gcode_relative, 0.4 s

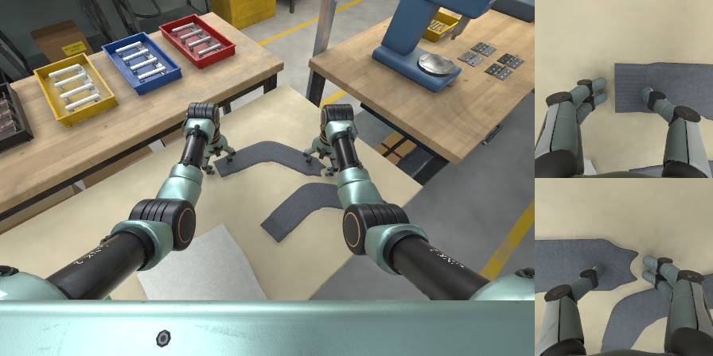R 598 -183 817, 0 1 -100, -46 -89 -1, 52, tips 0 -35 145, 12 34 146, -12 34 146. L 605 168 817, 1 -1 -100, 47 -88 1, 47, tips 0 32 146, 12 -32 147, -12 -32 147. Base. Head 0 58. Camera 123 0 1509, 53 0 -85, 0 -100 0

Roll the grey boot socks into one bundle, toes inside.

T1 G91 G1 X0.3 Y0.2 Z-4.1 A0.0 B0.0 C0.0 S52.0
T2 G91 G1 X0.1 Y-0.6 Z-1.2 A0.0 B0.0 C0.0 S48.9
